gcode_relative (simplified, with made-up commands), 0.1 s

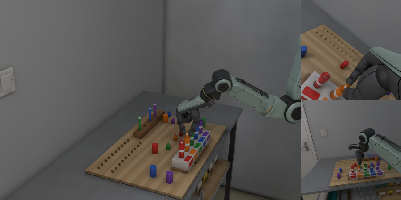R 442 320 144, 0 -1 -100, 98 20 0, 0, tips 19 41 148, 22 67 150, 8 54 76, -14 51 67. Base. Camera -293 1582 899, 54 -74 -39, -81 -59 0

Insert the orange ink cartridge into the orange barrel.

G91 G1 X0.0 Y0.0 Z-2.6 A0.0 B0.0 C0.0 S0.4
